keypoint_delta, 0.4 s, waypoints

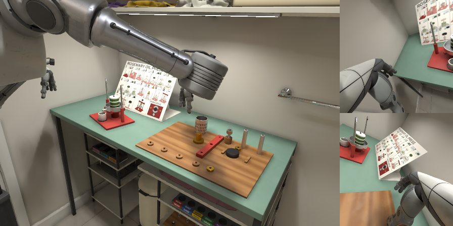R 87 386 1008, -2 100 -1, -25 0 97, 73, tips 11 6 134, 26 95 136, 7 95 135, -11 43 71. L -569 338 1028, 0 100 0, 17 0 -99, 104, tips 9 10 133, 25 -112 135, 6 -113 135, -11 -113 131. Base. Camera 1370, 1 38 92, 100 -3 0

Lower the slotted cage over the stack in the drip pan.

R583511470475500503525500500t500500500i500500500m500500500r500500500 L500500500500500500500500500 B500500500
